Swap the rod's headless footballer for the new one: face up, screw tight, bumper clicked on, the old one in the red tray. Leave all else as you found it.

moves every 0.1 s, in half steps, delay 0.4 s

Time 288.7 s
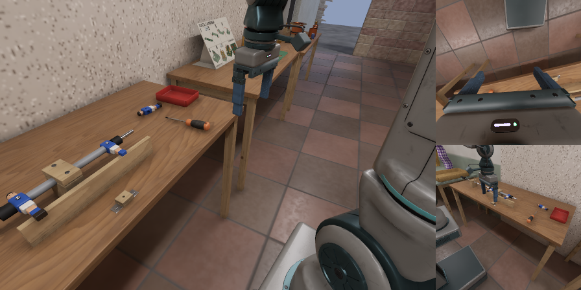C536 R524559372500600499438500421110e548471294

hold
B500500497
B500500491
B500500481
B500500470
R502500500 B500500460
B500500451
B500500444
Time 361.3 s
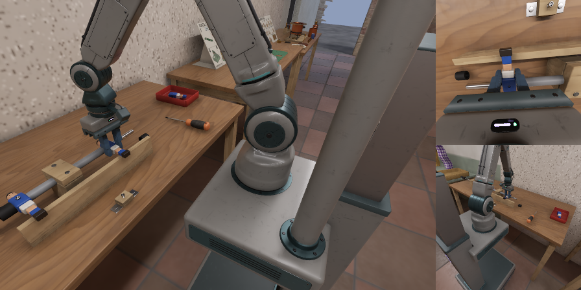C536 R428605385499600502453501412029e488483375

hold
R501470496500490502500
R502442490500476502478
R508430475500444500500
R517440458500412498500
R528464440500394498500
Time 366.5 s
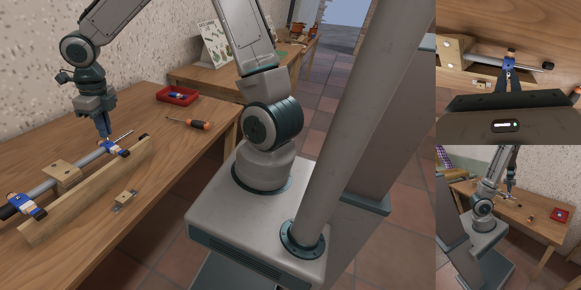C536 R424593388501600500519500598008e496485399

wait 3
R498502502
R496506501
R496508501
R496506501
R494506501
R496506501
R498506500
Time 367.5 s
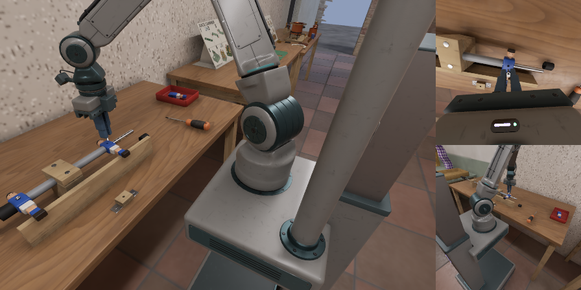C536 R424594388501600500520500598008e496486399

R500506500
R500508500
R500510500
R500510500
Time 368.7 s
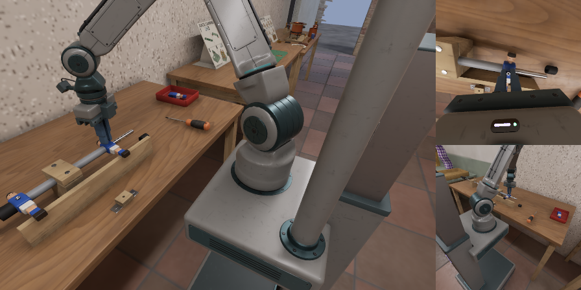C536 R423599388500600500520500598008e492488401

hold
hold
hold
hold
R500500500500546500500
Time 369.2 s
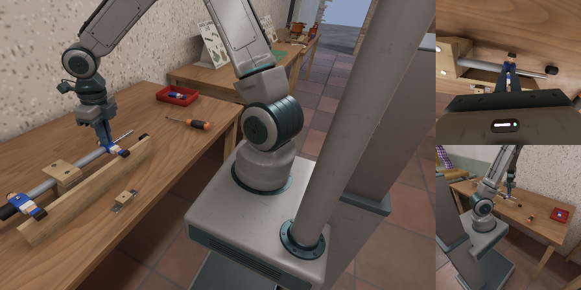C536 R423599388501600500520500598008e492488401

R500500500500594500500
R500502500500616498500
R500502500500616498500
R500502500500618498500
R500502500500618500500
R500502500500618500500
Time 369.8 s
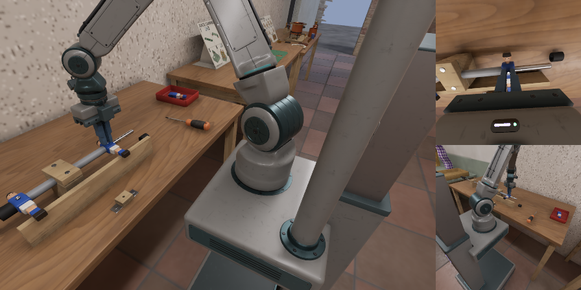C536 R423599388500600500566500575008e491487395

R500502500500618498500
R500502500500618498500
R500502500500616500500
R500502500500616500500
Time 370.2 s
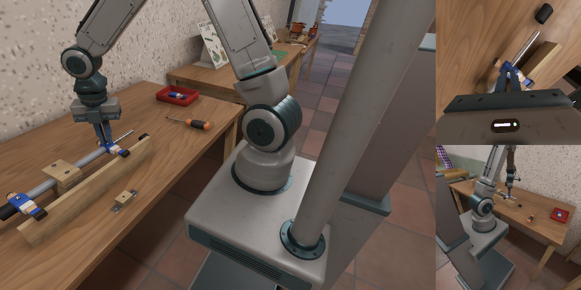C536 R423599388500600500599500511008e491485390

R500502500498618500500
R500504500498618500500
R500504500500618500500
R500504500500618498500
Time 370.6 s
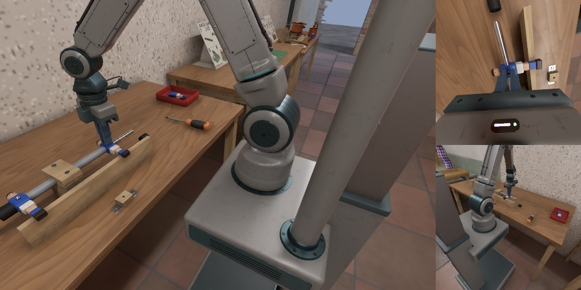C536 R423599388500600500575500433008e489484383

R500504500500618498500
R500504500500618500500
R500504502500618500500
R500504502500616500500
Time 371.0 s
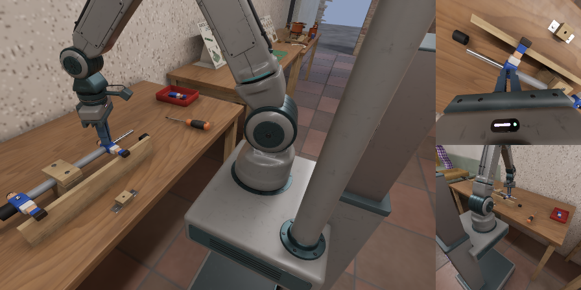C536 R423599388500600500499500400008e488483377

R500504502500616500500
R500504502500618502500
R500504502500618502500
R500504502500618500500
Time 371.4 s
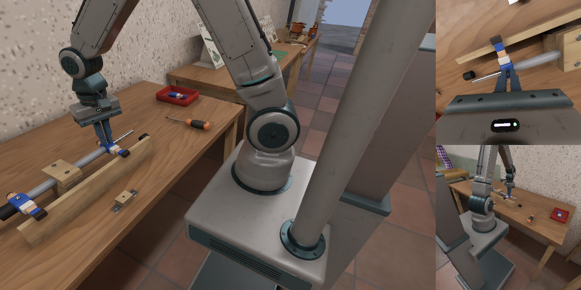C536 R423599387500600500425500434008e487483371

R500504502500618500500
R500504502500618500500
R500504502500618500500
R500504502500618500500
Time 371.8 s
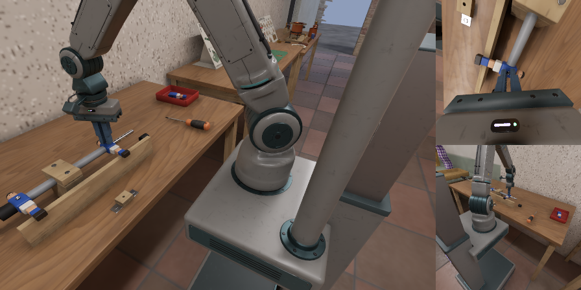C536 R423599387500600500402500522008e485484364

R500504502502616500500
R502504502502616500500
R502504502500610500500
R502504502500572500500
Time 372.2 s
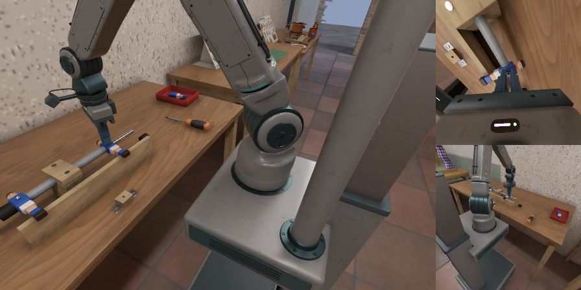C536 R423599387500600500443500582008e484485359

hold
hold
hold
R500500500500500500500
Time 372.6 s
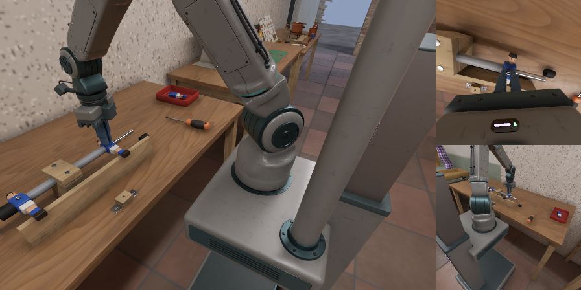C536 R423599387500600500521500598008e482487351

hold
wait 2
R500500500500500500510
hold
hold
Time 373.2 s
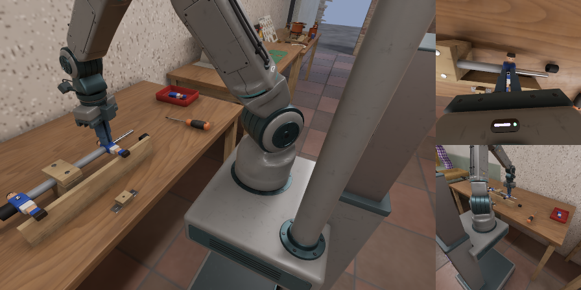C536 R423599387500600500524500597008e482487351

hold
R500500500500482500500
R502502502500438498500
R502504502500400498500
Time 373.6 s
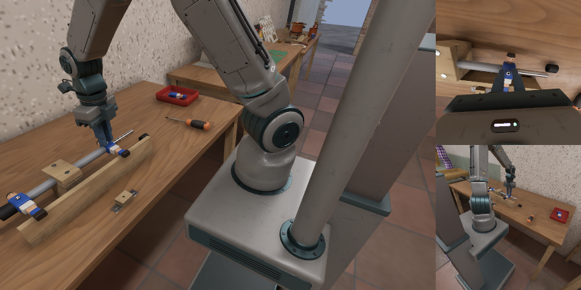C536 R423599387500600500524500597018e482487351

R500502500500384500500
R500500500500382500500
R500500500500382500500
R500500500500382500500
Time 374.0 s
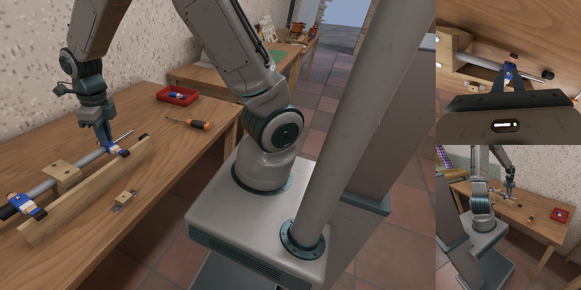C536 R423600387500600500496500600018e482487352

R500498500500382500500
R500498500500382500500
R500500500500382500500
R500500500500382500500
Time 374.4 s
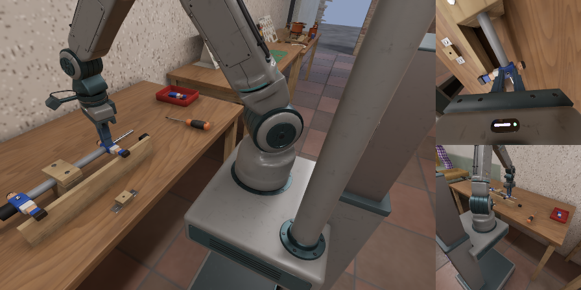C536 R423600387500600500423500563018e484485359

R500500500500384500500
R500500500500384500500
R500500500500382500500
R502500500500382500500
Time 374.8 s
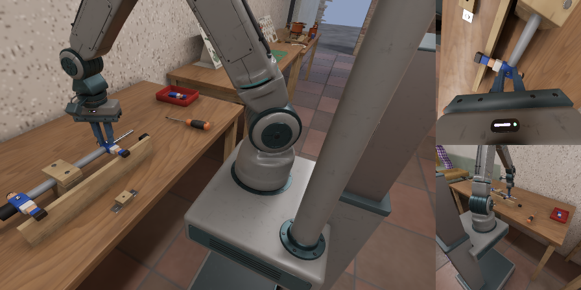C536 R423600387500600500401500484018e486484366

R500500500502382500500
R500500500502382500500
R500500500500382500500
R502500502500384500500
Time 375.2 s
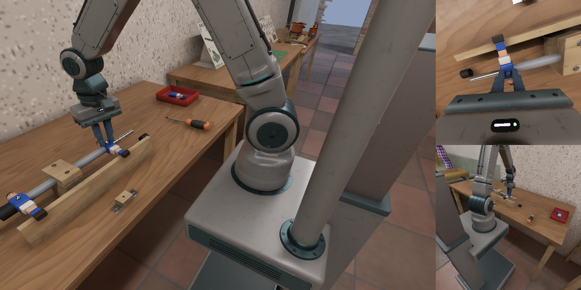C536 R423600387500600500455499411018e487483374

R500500500500382500500
R500498498502382500500
R500498500502382500500
R502500502500382500500e505504523
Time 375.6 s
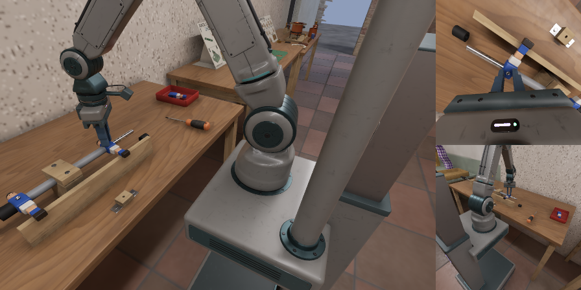C536 R423600388500600500527500404018e488483378

R500500502500382500500
R500500500500382502500
R500498500500384502500
R500500500500384500500
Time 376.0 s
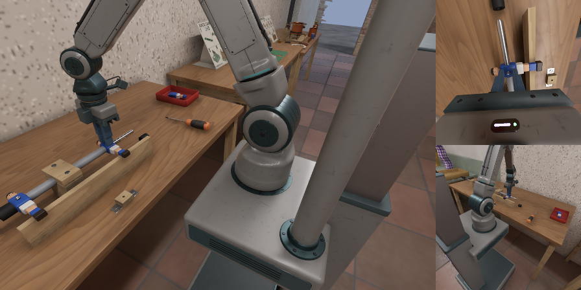C536 R423600388500600500590500456018e489484384

R500500500502382500500
R500500500502382502500
R502498500500382502500
R500500500500400502500
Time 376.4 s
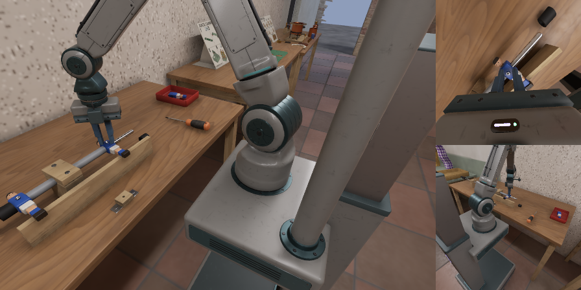C536 R423600388500600500593500538018e491485390

R498500500500442500500
R500500500500482500489
hold
hold
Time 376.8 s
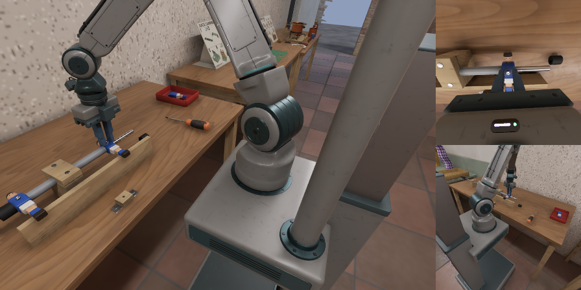C536 R423599388500600500534500594018e492487397

hold
R502500500500500500497
hold
hold
R502502500500546498500
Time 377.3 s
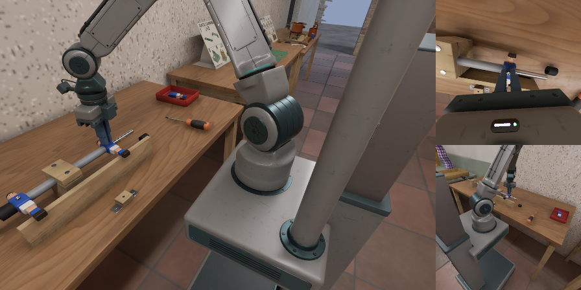C536 R423599388500600500519500598007e492488400

R502502500498594498500
R500502500498618498500
R500502500500620498500
R500502500500620498500
R500502500500618500500
R500502500500618500500
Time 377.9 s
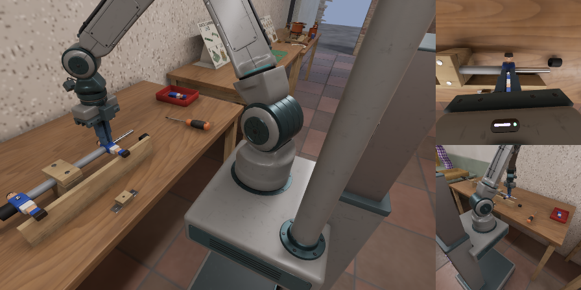C536 R423599388500600500548500588007e492487397

R500502500500620498500
R500502500498620498500
R500502500498618500500
R500502500500618500500
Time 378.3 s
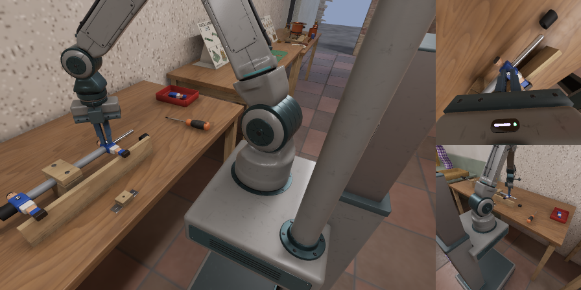C536 R423599388500600500597500523007e491485389

R500502500500618500500
R500502500500618500500
R498502500500618500500
R498502500498618498500
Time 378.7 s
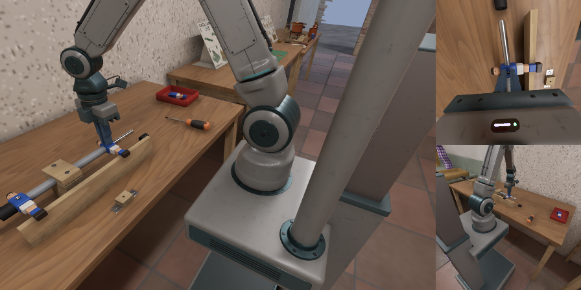C536 R423599388500600500581500442007e489484383

R498502500498618500500
R498502500500618500500
R498502502500618500500
R500502502500618500500
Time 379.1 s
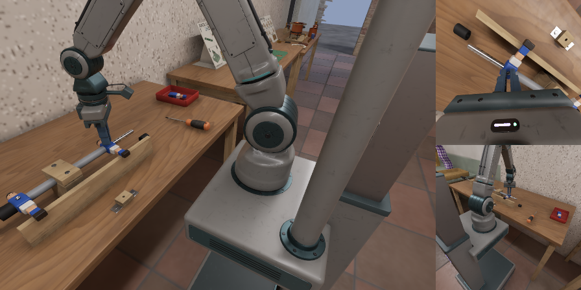C536 R423599388500600500511500401007e488483377

R500502502500618500500
R500502502500618500500
R500502502500618500500
R500502502500618500500
